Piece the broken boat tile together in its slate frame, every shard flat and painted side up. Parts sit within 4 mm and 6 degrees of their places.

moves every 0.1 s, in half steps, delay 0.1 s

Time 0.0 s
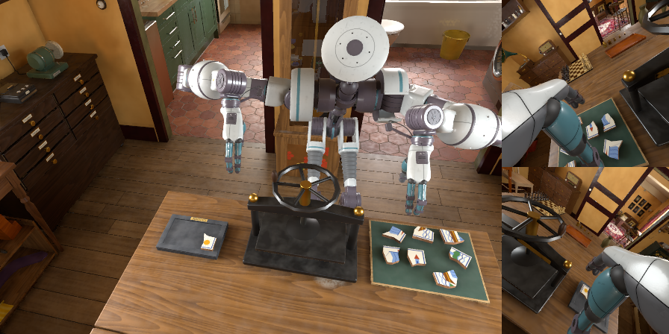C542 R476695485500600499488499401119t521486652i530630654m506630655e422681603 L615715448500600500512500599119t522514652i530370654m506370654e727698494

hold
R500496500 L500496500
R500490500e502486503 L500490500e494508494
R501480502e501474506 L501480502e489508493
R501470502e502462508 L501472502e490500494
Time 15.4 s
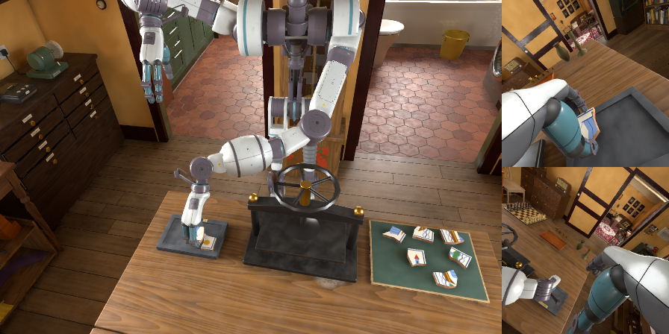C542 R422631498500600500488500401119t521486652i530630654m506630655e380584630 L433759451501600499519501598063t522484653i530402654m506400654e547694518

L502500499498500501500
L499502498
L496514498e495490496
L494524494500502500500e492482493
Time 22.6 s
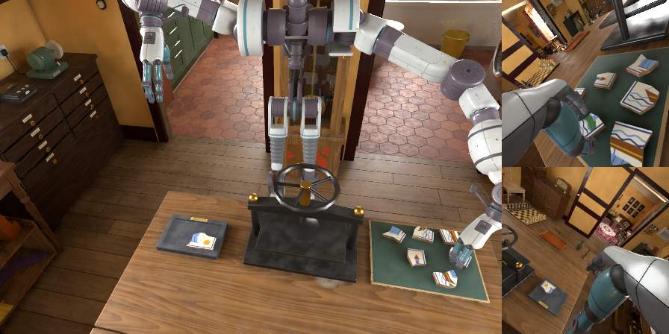C542 R422630498500600499488500401119t521486652i530630654m506630655e380584630 L665768423499600499576501564052t522478653i530406655m506406655e682664538

L500502500t500494500i500505500m500505500
L500500500t500495500i500505500m500505500
Li500505500m500505500
Lt500501500i500501500m500501500
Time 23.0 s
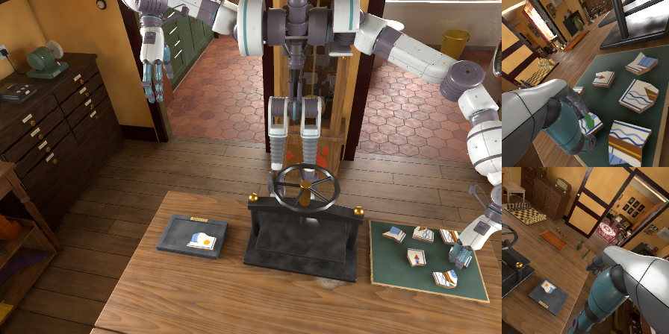C542 R422630498500600499488500401119t521486652i530630654m506630655e380584630 L665769423500600499577501564042t522474653i530411655m506412655e682665537

Lt500496499i500503499m500501499
L500494500t500491499i500504499m500501499
L500484500t500489498i500506499m500502499
L494476506501496502500i500506499m500504499
L486476515501488502500t501490498i500507499m500505499
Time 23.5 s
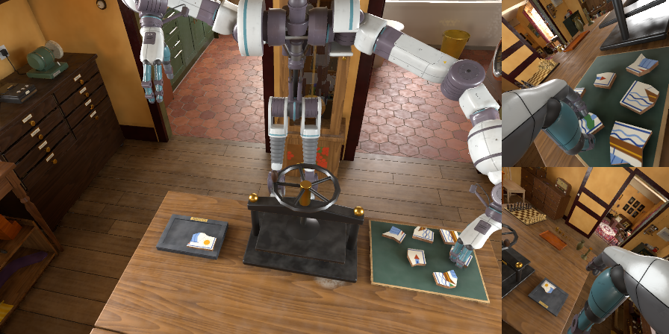C542 R422630498500600499488500401119t521486652i530630654m506630655e380584630 L665767423499600499576501565040t521472653i530412655m506412654e683664538

L472474528500478500500
L462464538500468500500
L454460548498464501500
L455466547498468501500e535438537
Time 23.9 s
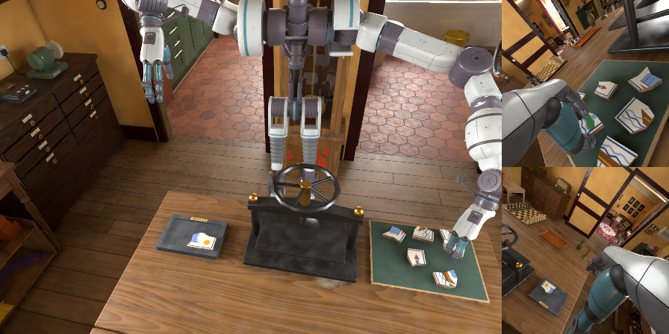C542 R422630498500600500488500401119t521486652i530630654m506630655e380584630 L659761429500600499563501578039t522472653i530413655m506412654e690656545

L460476539501472502500
L463482533501474502500
L465486532501476502500
L463484533501476502500
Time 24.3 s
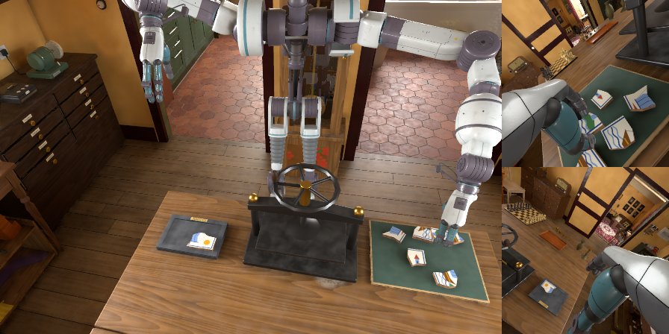C542 R422631498500600500488500401119t521486652i530630654m506630655e380584630 L650756438500600498546501589039t522473653i530413655m506412654e696644552

L464484537501476502500e515498530
L461486541501474502500e518518536
L460488539500474500500e517526537
L460492539500472500500e512526528
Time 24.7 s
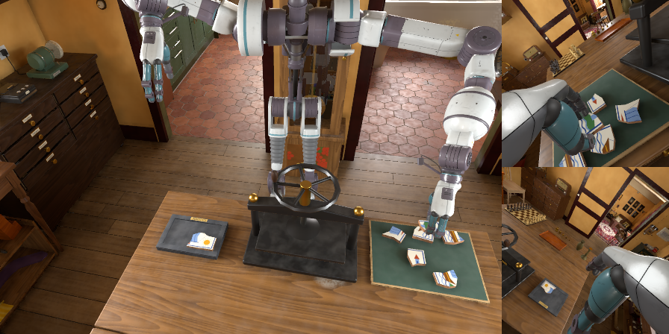C542 R422630498500600499488500401119t521486652i530630654m506630655e380584630 L642753446499600499529501596039t522473653i530413655m506412654e700643558

L451486542500468500500e509518523
L437492559502460499500e504516511
L424490569500454500500e500514500
L413490578500448500500e488518479
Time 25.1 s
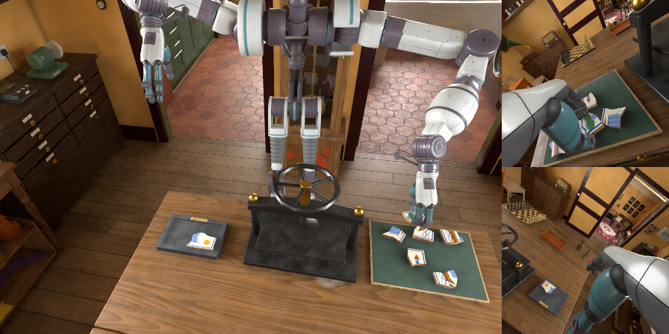C542 R422631498500600500488500401119t521486652i530630654m506630655e380584630 L631751457500600499503501600039t522473653i530413655m506412654e702648563

L403494584500442500500e474526455
L393498583502442499500e456536428
L389502576501444497500e440544408
L389504564503448498500e424552396
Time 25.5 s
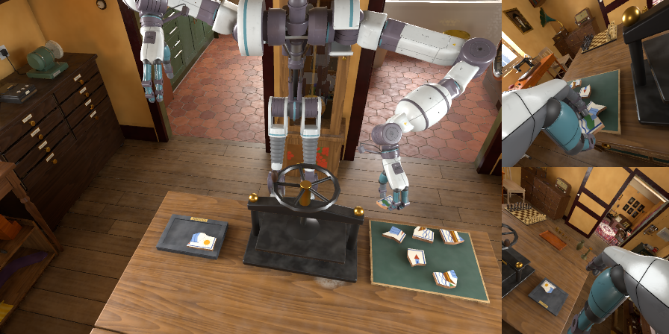C542 R422630498500600499488500401119t521486652i530630654m506630655e380584630 L611749474499600497462502593039t522473653i530413655m506412654e697653556

L397504550503456498500e418550397
L417504536505468497500e423534410
L441502522503478498500e437520435
L470500508503488498500
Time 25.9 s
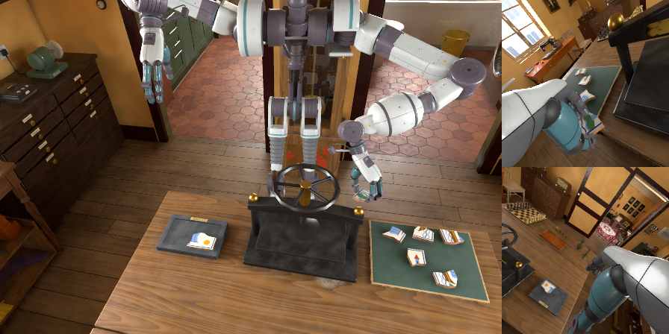C542 R422631497500600500488500401119t521486652i530630654m506630655e380584629 L592749483500600497437502578039t522473653i530413655m506412654e683662537

L491504505
hold
hold
hold
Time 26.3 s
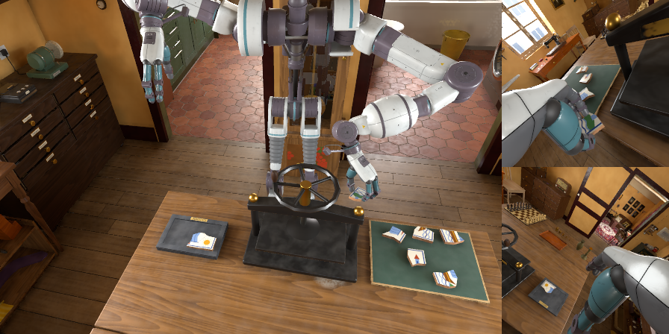C542 R422630498500600499488500401119t521486652i530630654m506630655e380584630 L590749484501600498435502576039t522473653i530413655m506412654e678663533

B500498500
B499494500
B499490500
L497498502499500498500 B499486500
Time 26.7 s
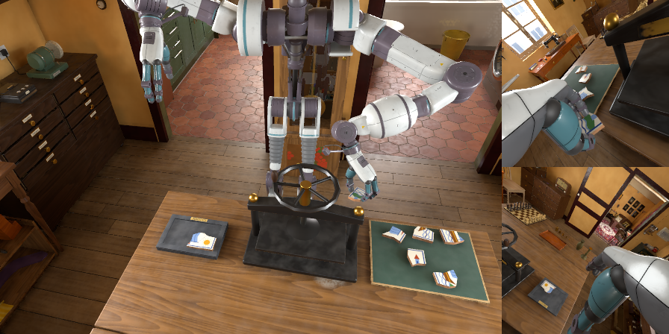C542 R421630498500600500488500401119t521486652i530630654m506630655e379584630 L588749484501600499435501576039t522473653i530413655m506412654e677663533

B498482500
B498479500
B497476500
B497473500
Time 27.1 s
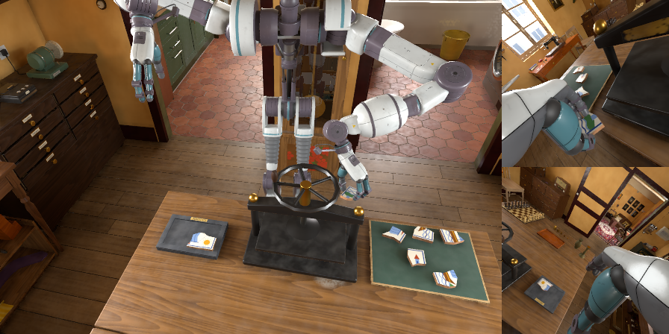C542 R413630500500600500488500401119t521486652i530630654m506630655e372584631 L580749486501600498435502576039t522473653i530413655m506412654e670663534

B497470500
B497467500
B496465500
B496463500
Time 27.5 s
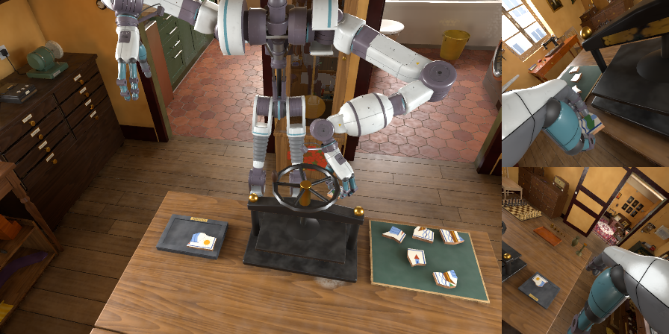C542 R400630503500600499488500401119t521486652i530630654m506630655e360584634 L568749489501600498435502576039t522473653i530413655m506412654e658663537

B496462500
B496461500
B496461500
B496461500
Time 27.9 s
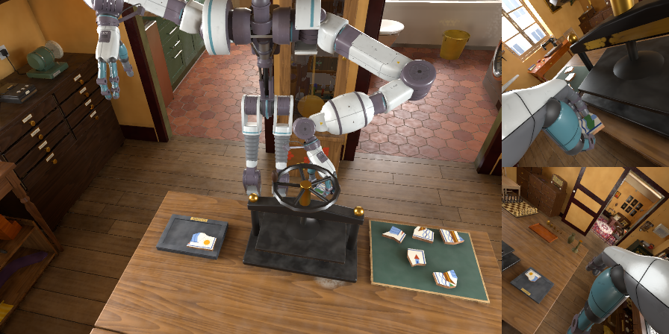C542 R384630506500600499488500401119t521486652i530630654m506630655e344584638 L552749493501600498435502576039t522473653i530413655m506412654e642663540

B496461500
B496461500
B496462500
B496464500
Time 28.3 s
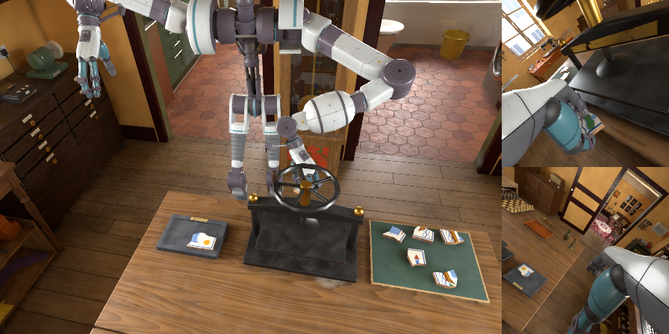C542 R368630510500600500488500401119t521486652i530630654m506630655e328584642 L535749496502600498435502576039t522473653i530413655m506412654e626663544

B496466500
L502500499 B497468500
B497470500
B497473500
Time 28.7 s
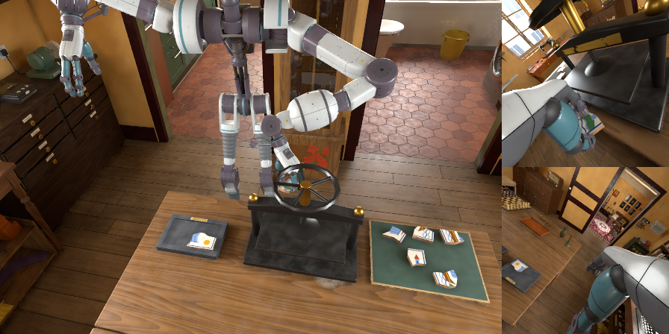C542 R354630513500600499488499401119t521486652i530630654m506630655e313584645 L521749500502600498435502576039t522473653i530413655m506412654e611663547

B497476500
B498480500
B499483500
B499487500
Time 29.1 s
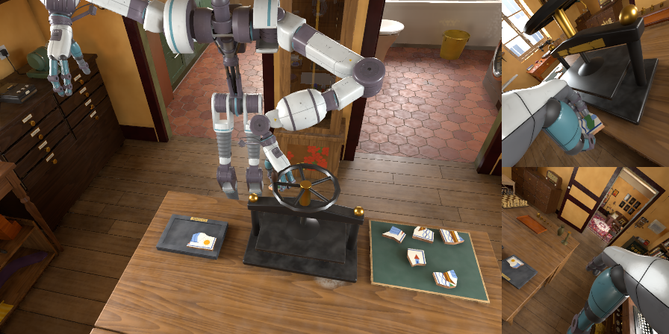C542 R344631516501600499488499401119t521486652i530630654m506630655e303584647 L512749502502600498435502576039t522473653i530413655m506412654e601663550

B499491500
B499495500
hold
hold
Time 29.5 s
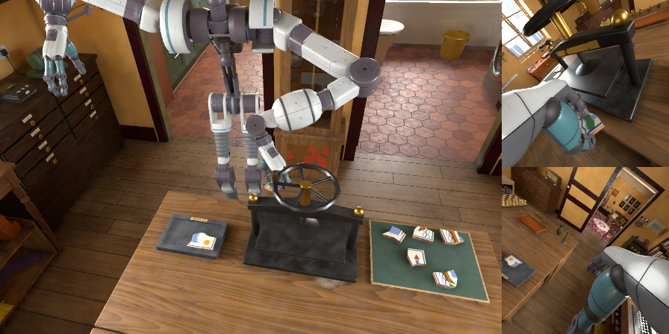C542 R341631516501600500488500401119t521486652i530630654m506630655e299584648 L508749502502600498435502576039t522473653i530413655m506412654e597663551

hold
hold
hold
hold
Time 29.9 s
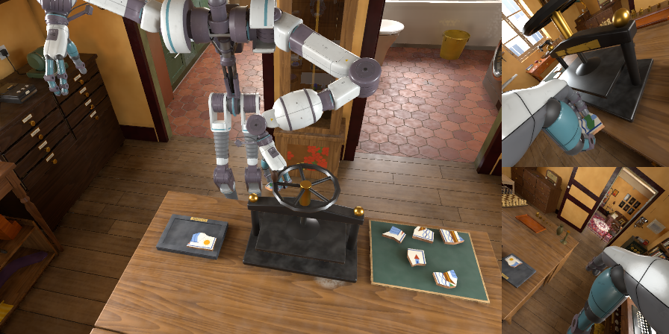C542 R342630516500600499488500401119t521486652i530630654m506630655e299584648 L509749502501600498435502576039t522473653i530413655m506412654e597663551

hold
hold
hold
L482500501500494500500
L459500501500488500500
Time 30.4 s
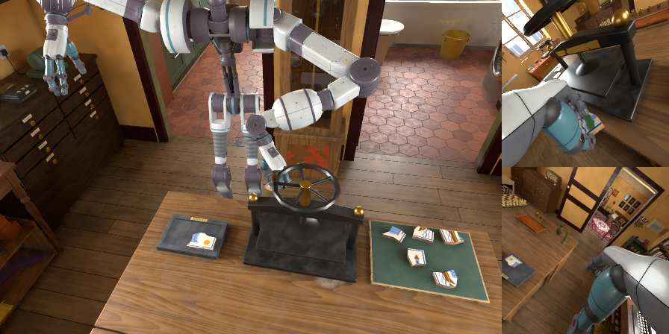C542 R341630516500600499488500401119t521486652i530630654m506630655e299584648 L509749503501600498435502576039t522473653i530413655m506412654e597663551

L425502502500480500500
L396502500500472500500e394544425
L374504490500472500500e370548418
L366502476500474500500e354528415
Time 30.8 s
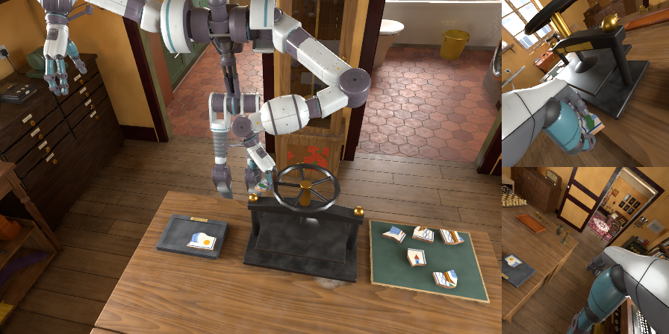C542 R341630516500600500488500401119t521486652i530630654m506630655e299584648 L495750503501600498425502566039t522473653i530413655m506412654e583670540

L365506467502478499500e348498417
L368504456501482497500e347472422
L372504449500486500500e351460434
L374506446500488500500e359478452
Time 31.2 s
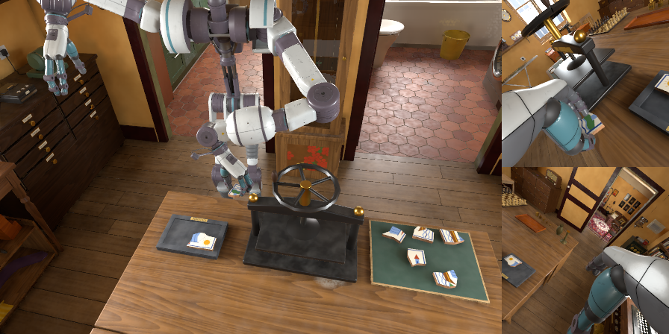C542 R341630516500600500488500401119t521486652i530630654m506630655e299584648 L467751496502600499415502552039t522473653i530413655m506412654e552671523

L377510444500488500500e364502472
L377514444498488501500e365516486
L377516444498490501500e365518495
L378522445498490501500e363520503
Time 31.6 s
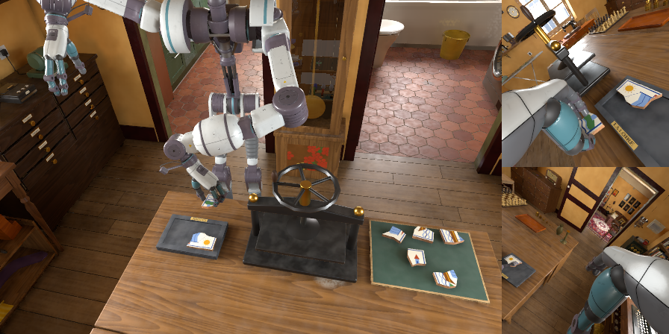C542 R341630516500600500488500401119t521486652i530630654m506630655e299584648 L440753484503600500410502544039t522473653i530413655m506412654e522670516

L386524446498490501500e366518512
L398526451497492502500e375514519
L421522463497494502500
L447518475497496502500e432520523
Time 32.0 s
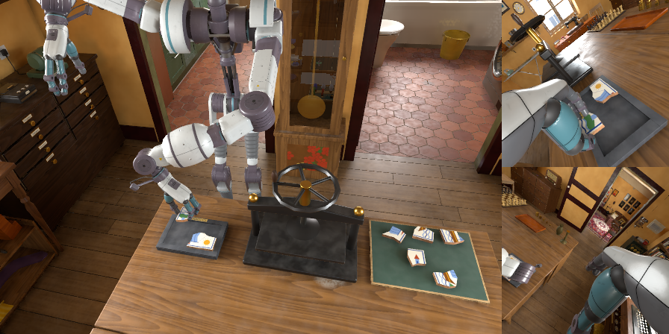C542 R341630516500600500488500401119t521486652i530630654m506630655e299584648 L416758473503600500407502537039t522473653i530413655m506412654e492673518

L476510486e469518514
hold
hold
hold
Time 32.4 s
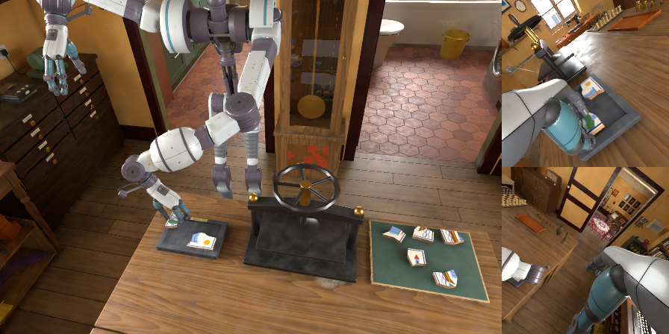C542 R341631516500600500488500401119t521486652i530630654m506630655e299584648 L408760470502600499406502535039t522473653i530413655m506412654e482676522

hold
hold
L503506501
L506514499500498500500t502490498
